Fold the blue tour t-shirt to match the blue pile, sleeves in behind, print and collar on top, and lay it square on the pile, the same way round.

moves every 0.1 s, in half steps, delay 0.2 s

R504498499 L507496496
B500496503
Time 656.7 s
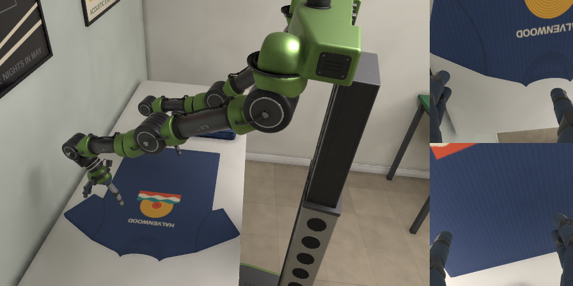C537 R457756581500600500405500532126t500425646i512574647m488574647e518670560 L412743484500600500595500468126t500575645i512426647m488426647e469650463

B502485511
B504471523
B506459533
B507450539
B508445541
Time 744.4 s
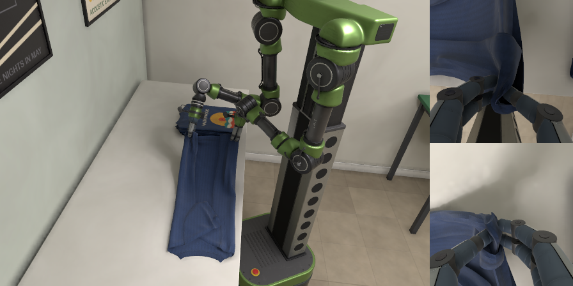C537 R486744602482598501510500600002t500484644i512503646m488502647e582711622 L540744597482598502510500600002t500506645i512488647m488487646e606712519

R500432480500500508500 L502434479502500508500
R500434478500500510500 L502434477500498508500
R499436476500500510500 L501434473500498508500
R501438473502500508500 L501438473500500508500
R501444473501500506500 L501444473500500508500
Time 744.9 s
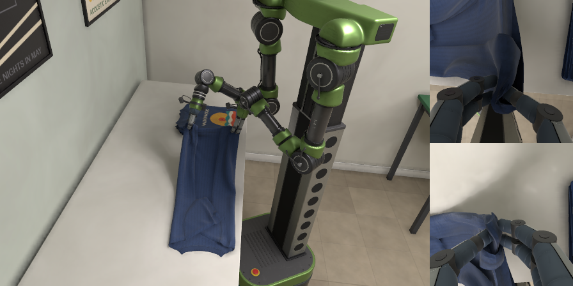C537 R486730598475597502510500600002t500484644i512503646m488502647e580711623 L539730593475597502509500600002t500506645i512488647m488487646e607712519

R502454477501500506500 L500456478
R500468482 L501468484501500504500
R502480489 L502482491
L503490495500500502500
R502496500
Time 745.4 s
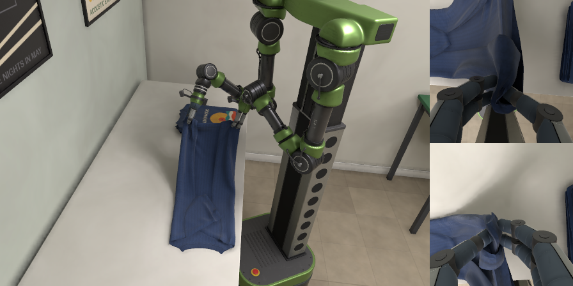C537 R485720593471596503510500600002t500484644i512503646m488502647e575712624 L539720588471596503509500600002t500506645i512488647m488487646e607712519

hold
hold
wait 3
B500501500
B503508500
B509521500
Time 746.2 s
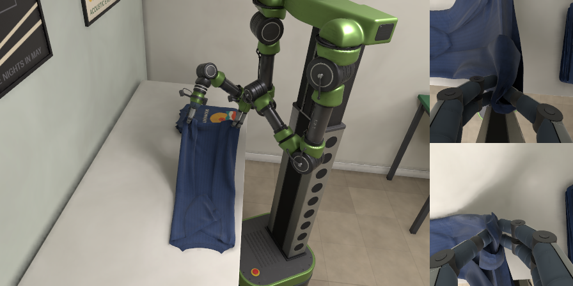C537 R485719592471596503510500600002t500484644i512503646m488502647e575712624 L539720588470596503509500600002t500506645i512488647m488487646e607712519

B516535500
B520544500
B521548500
B520545500
B516536500
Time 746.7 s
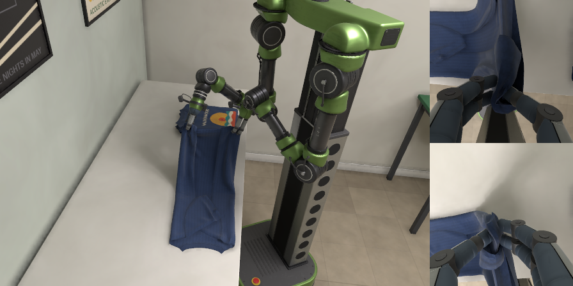C537 R485719575471596503510500600002t500484644i512503646m488502646e574712609 L539719571470595503509500600002t500506645i512488647m488487646e607712504

B509521500
hold
hold
hold
hold
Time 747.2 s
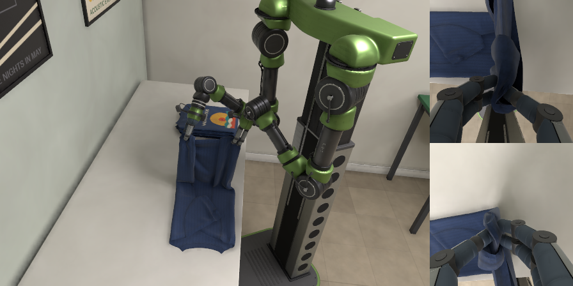C537 R484719560471596503510499600002t500484644i512503646m488502646e574712592 L538719556470595503509500600002t500506645i512488647m488487646e606712487

hold
hold
hold
hold
hold
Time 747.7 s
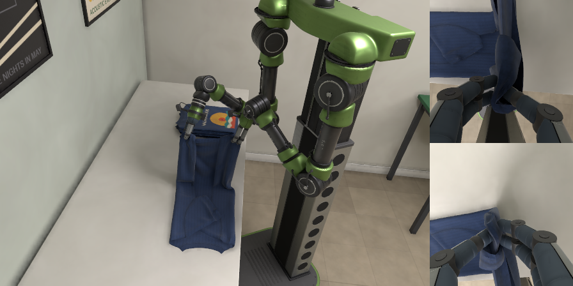C537 R484719561471596503509500600002t500484644i512503646m488502646e574712593 L538720556470595503509500600002t500506645i512488647m488487646e606712488

hold
hold
hold
hold
hold
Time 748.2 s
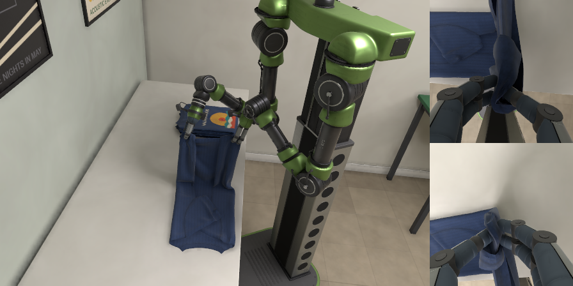C537 R484720562471596503510500600002t500484644i512503646m488502646e574712592 L538720557470596503509500600001t500506645i512488647m488487646e606712488

hold
hold
hold
hold
hold
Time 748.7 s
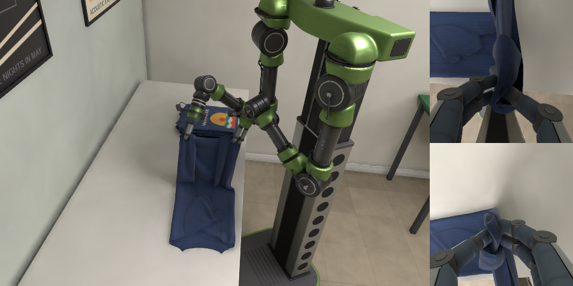C537 R484719561471596503510500600002t500484644i512503646m488502646e574712592 L538719557470595503509500600002t500506645i512488647m488487646e606712488

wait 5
R502500487 L502500487
R501500473 L501502473
R499502453 L499504455500500498500
R498506439500500498500 L497506444
R497510433 L497508435500500498500
R496512431 L497510433500500498500
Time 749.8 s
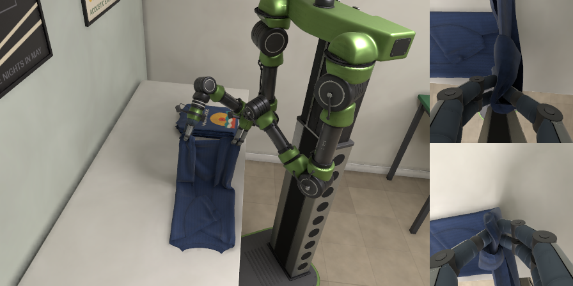C537 R484720558471596503510500600002t500484644i512503646m488502646e573712593 L538720553471596503509500600002t500506645i512488647m488487646e608712486

R496512431500500498500 L497512433499500496500
R499514433 L497516433
R499516433497500496500 L497518435499500496500
R497518433 L497520435
R497520435497500496500 L498522437499500496500
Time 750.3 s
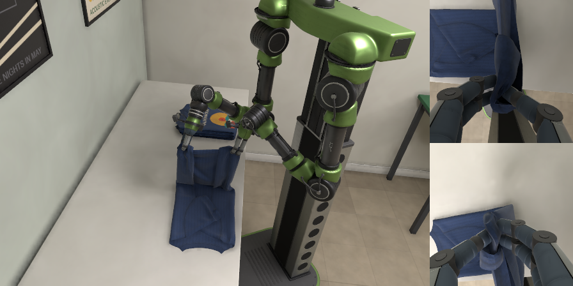C537 R483722543473596503510499600002t500484644i512503646m488502646e567712592 L537722539473596503510500600002t500506645i512488647m488487646e615712483

R497524435499500496500 L498524439499500496500
R500528437 L498528439499500496500
R500530439499500496500 L498530441499500496500
R500532441499500494500 L500534441499500494500
R498534441 L501536443
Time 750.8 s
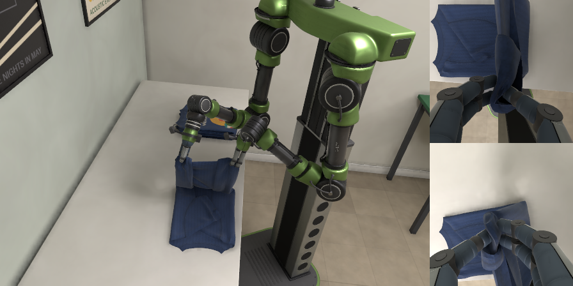C537 R482727529476597503510500600002t500484644i512503646m488502647e561712588 L536727526476597503510499600002t500506645i512488647m488487646e621711483

R499536443497500495500 L499538445499500494500
R499538445 L500538447
R497540445499500496500 L500540447499498494500
R498544447499500496500 L500544447
R498546449499500494500 L498546451497500495500
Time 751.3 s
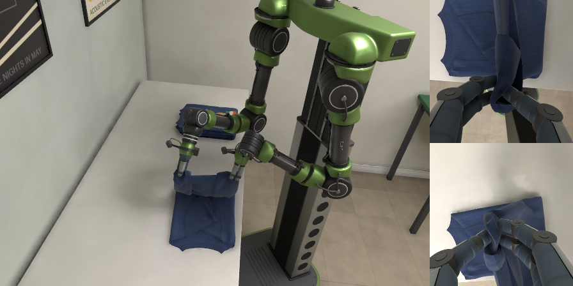C537 R482735517479598502510500600002t500484644i512503646m488502647e557712584 L535735514479598503510499600002t500506645i512488647m488487646e625710486

R498548451499500494500 L499548453497500495500
R499550453499500494500 L497550456499500494500
R497550456 L497552456499500494500
R500552459497500495500 L498552458
R498552460 L498554460499500496500
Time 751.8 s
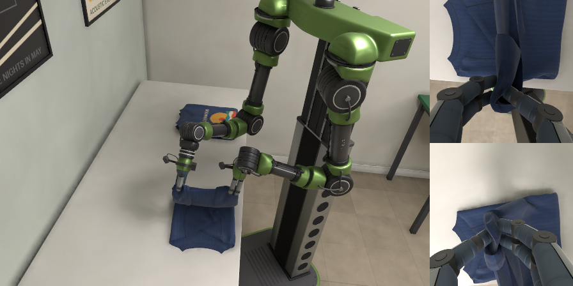C537 R481745506483599502510499600002t500484644i512503646m488502647e553711580 L535745503483599502509500600002t500506645i512488647m488487646e626710489

R498554462497500495500 L498554462499500494500
R498556462 L499556464
R498556462499500494500 L499556464499500494500
R498556462 L499556464499500494500
R499556464499500494500 L499556465499500494500
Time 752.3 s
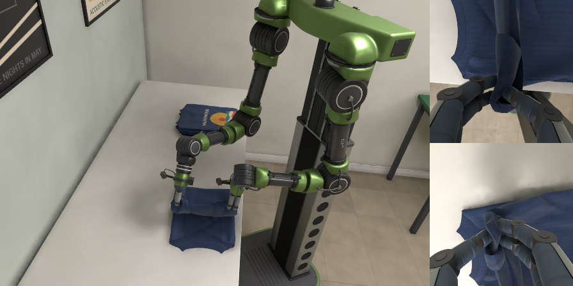C537 R480757497487599501510500600002t500484644i512503646m488502647e549710575 L534757494487599502509499600002t500506645i512488647m488487646e624711491

R499558465499500494500 L500558467
R500558467 L500560469499500496500
R500560469499500496500 L498560472499500494500
R499558474499500496500 L499558474
R500554478 L500554478
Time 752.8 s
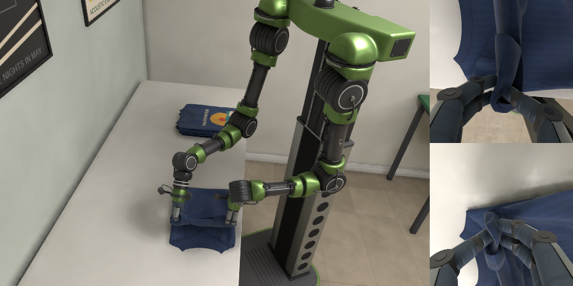C537 R480770489492600501510499600002t500484644i512503646m488502647e545708569 L533770487491600502510499600002t500506645i512488647m488487646e620711492

R499542484498500498500 L499544484498500498500
R500532490 L500532490
L501518496
hold
hold
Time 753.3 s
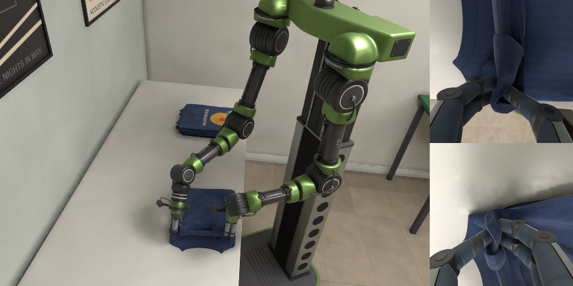C537 R479780484494600501510500600002t500484644i512503646m488502647e541706564 L533780482494600501510500600002t500506645i512488647m488487646e616712491

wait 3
R501500504 L501498504
hold
R499500504
L501500504
R500500502
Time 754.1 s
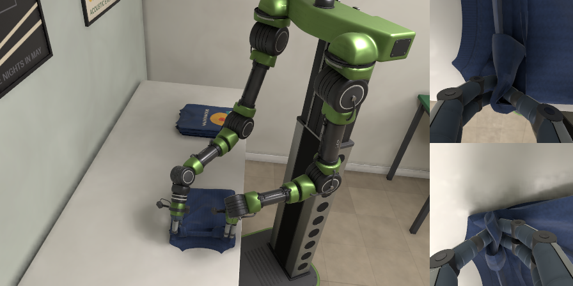C537 R479782484493600501509500600002t500484644i512503646m488502647e541705564 L533781482494600500510500600002t500506645i512488647m488487646e615712491

hold
hold
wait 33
R502486510 L502488508
R502474520 L503474516
R503456534 L504456528500500502500
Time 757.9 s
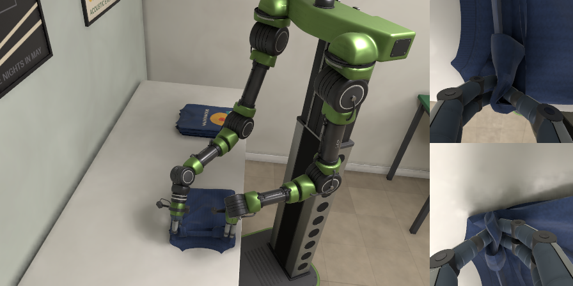C537 R479782484493600501510500600002t500484644i512503646m488502647e541705564 L533782482494600501510500600002t500506645i512488647m488487646e615712491

R504446542500500502500 L505446538
R505438548 L505440544501500504500
R506438550501500504500 L505438546
R507438554 L505438546501500504500
R505440554501500504500 L505440548501500504500
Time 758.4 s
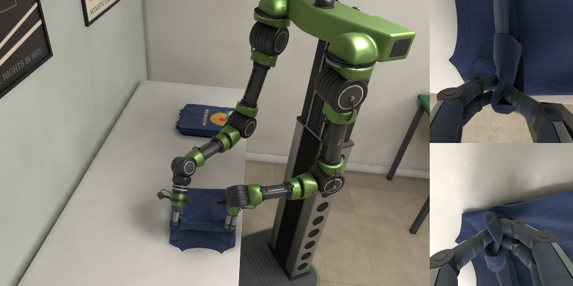C537 R479773490493600500509500600002t500484644i512503646m488502647e545708570 L533773488493600501510500600002t500506645i512488647m488487646e619711491

R505440554501500504500 L506440550501500504500
R505440556501500504500 L506442552501500504500
R507442556501500506500 L506442552501500506500
R507442556501500506500 L506442552501500506500
R505444558501500506500 L505444554503500505500
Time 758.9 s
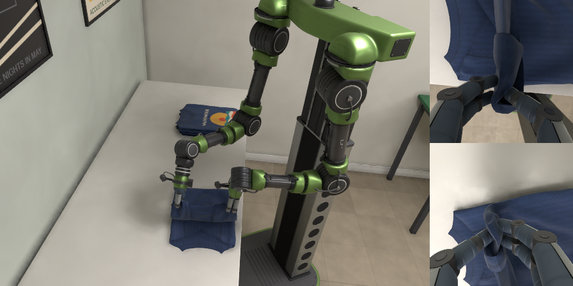C537 R480760502490599500509500600002t500484644i512503646m488502647e551711578 L534760498490599501510500600002t500506645i512488647m488487646e624711490

R506444560503500505500 L505444556503500505500
R506446560501500506500 L505448558501500506500
R506448562501500506500 L508448560501500506500
R507452564501500506500 L506452562501500506500
R507454566501500506500 L507454564501500506500
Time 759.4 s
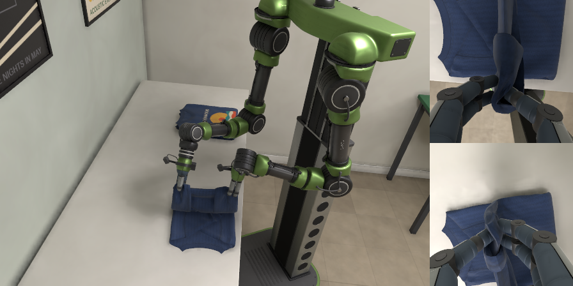C537 R481749514485599501509500600002t500484644i512503646m488502647e556712584 L535749509486599501510500600002t500506645i512488647m488487646e626710487

R506460570 L507458568501500506500
R506462572501500506500 L508460570501500506500
R506466572 L506462572501500506500
R506466572501500506500 L506464572503500505500
R507468574 L507466574503500505500
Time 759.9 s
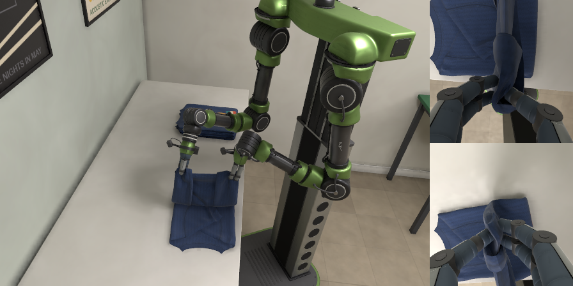C537 R482739528482598501509500600002t500484644i512503646m488502647e563712589 L536739523482598501509500600002t500506645i512488647m488487646e624710483

R507470574501502506500 L507468574
R507470576 L507470574501500504500
R506472572501500504500 L506470572501500504500
R506478562503500504500 L508476560501500504500
R504484540 L506484542
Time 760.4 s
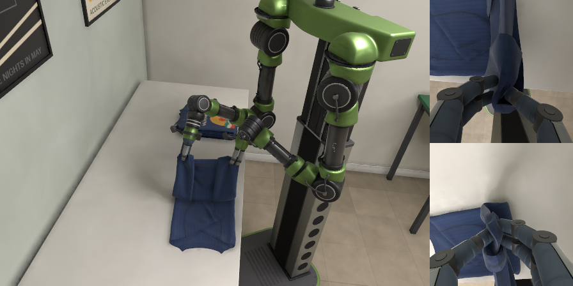C537 R483733544478598502510501600002t500484644i512503646m488502647e570712593 L536732538478598502509500600002t500506645i512488647m488487646e617711482

R502500502 L502500502
R501514463500500498500 L499514464502500498500
R498524437499500496500 L497524435
R496528427499500496500 L498528427501500496500
R495530425499500496500 L497530425
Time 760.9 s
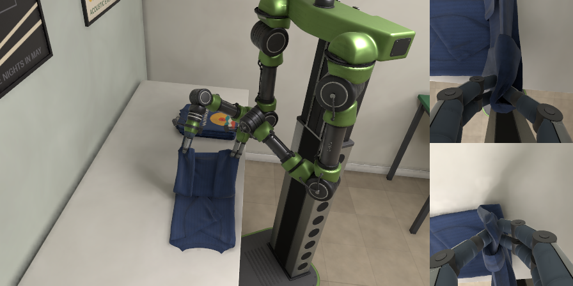C537 R483731550477597502509500600002t500484644i512503646m488502647e572712593 L537730544477597502509500600002t500506645i512488647m488487646e614712483

R498530427499500496500 L498532427499500496500
R498530427499500496500 L498534427499500496500
R498532429499500496500 L496534429499500496500
R498534429499500496500 L498536431499500496500
R496538431499500496500 L496538431497500496500
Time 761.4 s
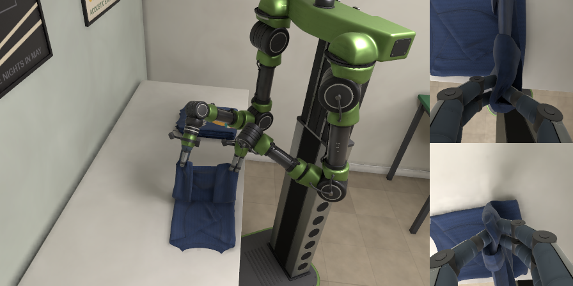C537 R482737534480598502509499600002t500484644i512503646m488502647e565712591 L536737528480598503509499600002t500506645i512488647m488487646e622711482

R497542433499500496500 L497542433497500495500
R498546437499500496500 L498546437
R498548441497500496500 L498550441499500494500
R499550445497500496500 L499554443
R500554447497500496500 L500556447499500496500
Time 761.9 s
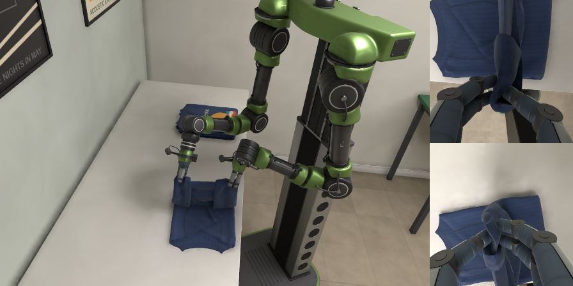C537 R481746519484599503509499600002t500484644i512503646m488502647e559712586 L535745514483599502509499600002t500506645i512488647m488487646e626710486

R498556449499500494500 L498558449499500496500
R498558449 L498560451499500494500
R496558452499500494500 L498562451
R499560453499500494500 L498562451499500494500
R499562453499500494500 L499562453499500494500
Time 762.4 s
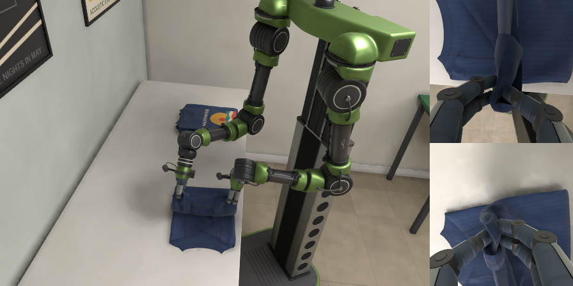C537 R481758508487599502509499600002t500484644i512503646m488502647e554711581 L534758502487599502510499600002t500506645i512488647m488487646e625710489

R499564455497500495500 L498564458498500492500
R500566459496500493500 L498564460498500492500
R499564465 L499564465
R498560472499500494500 L500560471497500495500
R500548482 L500550482
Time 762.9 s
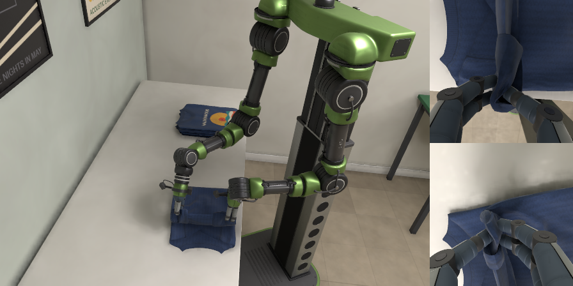C537 R480772498492600501509499600002t500484644i512503646m488502647e548710575 L533771492492600502510499600002t500506645i512488647m488487646e621711491

R500536488 L502538489
R503520495 L501522494
hold
R502502502
hold
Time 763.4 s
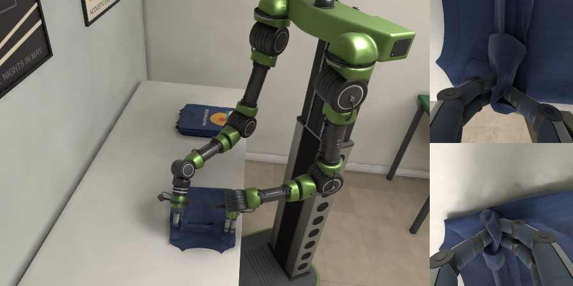C537 R480782493495600501509499600002t500484644i512503646m488502647e544708570 L533782488494600501510500600002t500506645i512488647m488487646e617712491

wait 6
R502500500t500526487i500479488m500478487 L500498502t500471481i500525487m500523489
R504500499t500514494i500494495m500494494 L498500502t500487491i500511494m500509495
Rt500489501i500522501m500522501 Lt500517500i500486500m500486501
Rt500474502i500538501m500533501 Lt500536501i500473500m500471501
Rt500469502i500537501m500532501 Lt500538501i500468500m500469501
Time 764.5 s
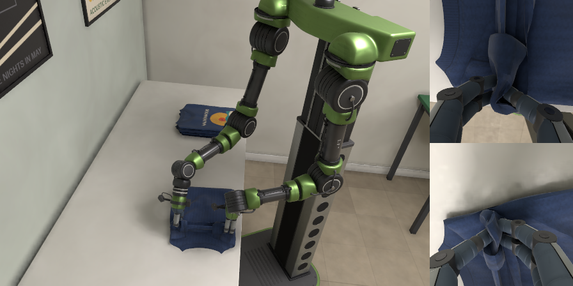C537 R480782493495600501509500600003t500484644i512503646m488503646e544708570 L533782488494600501510500600002t500507645i512488647m488487646e617712491

Rt500479500i500524499m500525499 Lt500524500i500478500m500480500
Rt500493500i500510499m500513499 Lt500509499i500490499m500492499
L502498502m500498500
hold
hold
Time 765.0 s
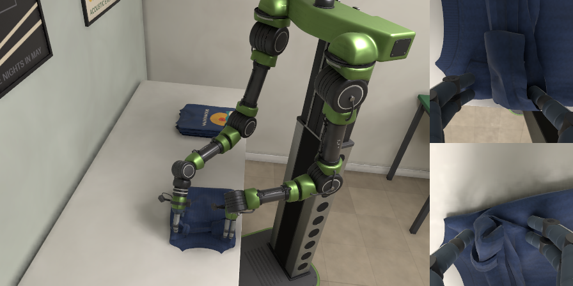C537 R480782493495600501509500600070t500455645i512543647m488541647e544708570 L533782488494600501510500600070t500544645i512457647m488457647e617712491

hold
Li500501500
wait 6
R501500496 L500500498
R500502492 L501502494
R498504482 L499504486
R499504474 L500506478
R498504468 L498504470
R498502462498500502500 L499504464
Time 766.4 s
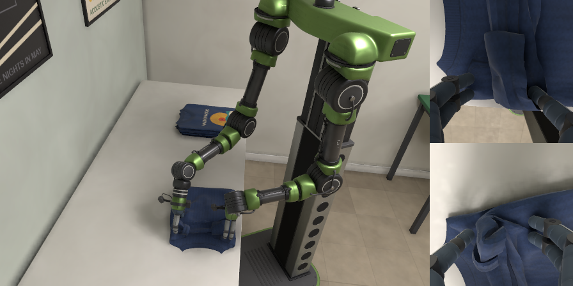C537 R480783492495600501509500600070t500455646i512543646m488543647e543708569 L533782487494600501510500600071t500545645i512457646m488457647e616712491

R497500456 L498502460
R496500452 L497500456
R496498450 L497498456
R496498448 L497498454
R498498447 L497500454
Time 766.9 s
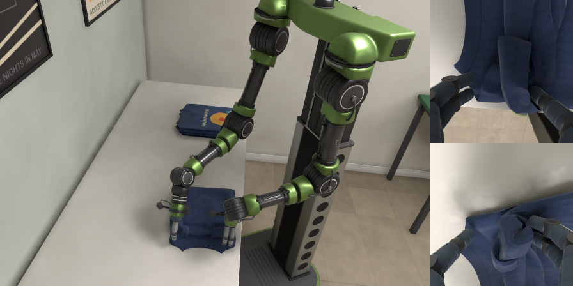C537 R479783483494600501509500600071t500455646i512543646m488543647e540705563 L532783479494600501510500600071t500545645i512457646m488457647e613712491

R496498450 L497498454
R496496452i500499500 L498498458
R497494454 L498496460
R498490460 L497492464
R500486467500500502500 L500486469498498502500
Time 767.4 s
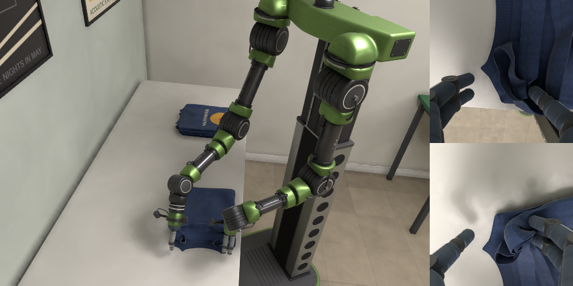C537 R478783472494600501509500600071t500455646i512544646m488543647e534699553 L531783469494600501510499600071t500545645i512457646m488457647e609712490

R500476478501500506500 L500478478499498506500
R502466487500500508500 L501466485500500508500
R502452500500500510500 L503452495500500510500
R504442511500500512500 L504442507500500512500
R504438522500500512500 L504440518500500512500
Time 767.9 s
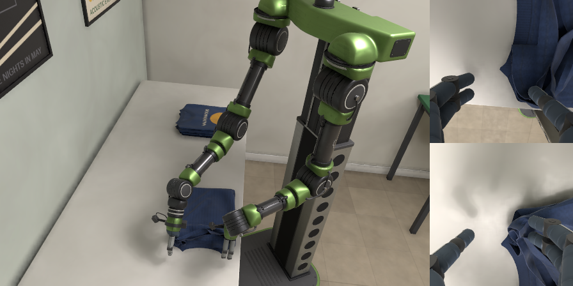C537 R477780465491600501509500600070t500455646i512543646m488543647e533696548 L530780462491600501509500600071t500545645i512457646m488457647e607712489

R506446531500500512500 L503446524500500510500
R505464525 L504464520
R503482516 L502480512501500504500
hold
L500498502
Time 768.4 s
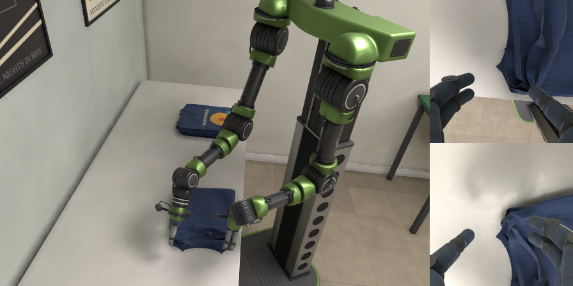C537 R478769469483599501509501600070t500455646i512543646m488543647e539702555 L531769465484599501509500600071t500545645i512457646m488457647e612712492

hold
hold
hold
hold
R496496511t500496500i500504500m500505500 L496500513502500498500
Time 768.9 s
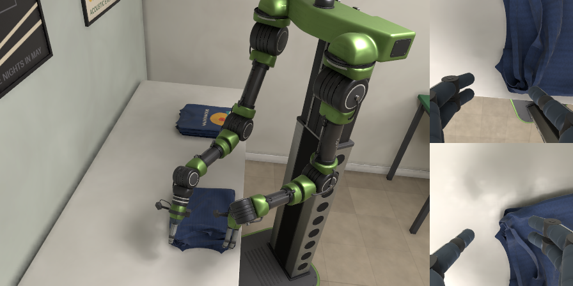C537 R478768469483599501509500600070t500455646i512543646m488543647e539702556 L531768465483599502509500600071t500545645i512457646m488457647e612712492

R488494521500502500500t500488500i500513500m500513500 L489500525
R478492535t500480500i500521500m500520500 L482498542503500495500
R473488546t500481500i500520500m500520500 L476498554503500495500
R471488557500502500500 L474498562505502495500
R471488561500504500500 L474498564505502495500
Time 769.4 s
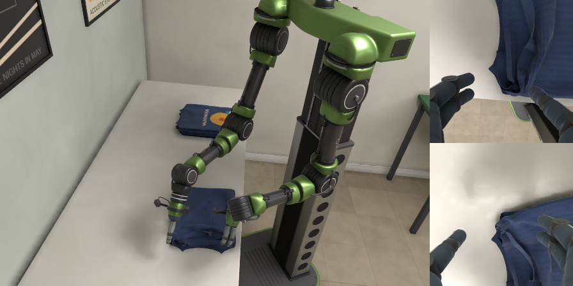C537 R475768472483599501510500599101t500440646i512559647m488559647e539703557 L529768470485599503509499600071t500545645i512457646m488457647e612712492

R471490561 L474498564505502495500
R471490561500504500500t500499500 L476498564505500495500
R474490562500504500500 L478500562505500493500
R474490564500504500500 L482500561505500493500
R478492566500504500500 L483500558507500495500
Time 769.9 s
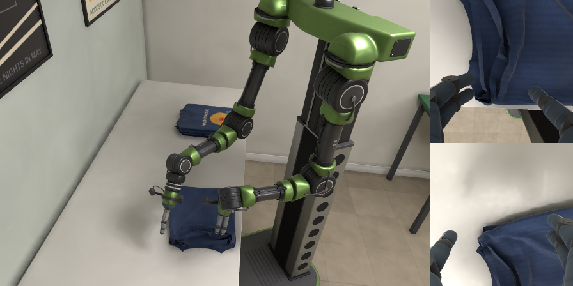C537 R469765485483599502512501599119t500432646i512567647m488568647e540705564 L523768483489599506509495599071t500545645i512457646m488457647e610712489

R478492566500504500500 L485500558507500495500
R481494567500506500500 L487504560
R480494565 L488506562505502495500
R480494565500506500500 L490510561505502495500
R481494567 L491514557505500495500
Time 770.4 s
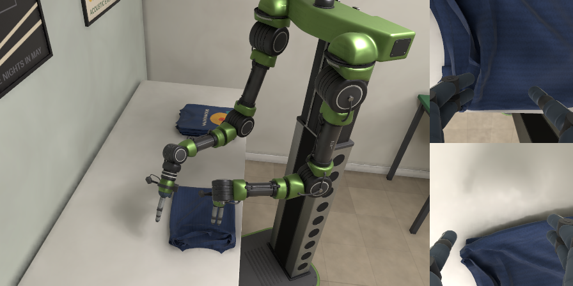C537 R464764499484599502516501599119t500431646i512567647m488568647e542707571 L520769496494599509509491599071t500545645i512457646m488457647e607712488

R485494568500506500500 L492520551505500495500
R489496567498506500500 L493524544505500495500
R495496566498508500500 L494530530505502495500
R501498567500508500500 L493538516505500495500
R505498564500508500500 L495544495
